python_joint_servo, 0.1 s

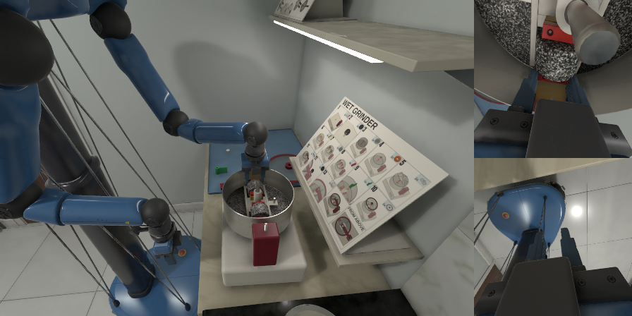R joints 0 -36 115 0 -80 0, 203 -216 74, 0 0 -100, 0 -100 0, 26. L joints -32 24 78 -9 -106 -62, 505 -8 199, 2 17 -98, -100 3 -1, 45. Torso joints 822. Base. Camera 409 -621 758, 4 80 -59, 100 -8 -4
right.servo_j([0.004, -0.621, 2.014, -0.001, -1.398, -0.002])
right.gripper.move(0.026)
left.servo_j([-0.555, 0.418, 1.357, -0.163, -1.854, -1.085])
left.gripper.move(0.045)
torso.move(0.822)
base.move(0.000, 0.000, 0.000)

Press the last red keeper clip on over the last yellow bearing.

right.servo_j([0.001, -0.626, 2.023, -0.002, -1.400, 0.001])
left.servo_j([-0.555, 0.411, 1.389, -0.161, -1.880, -1.097])
left.gripper.move(0.036)
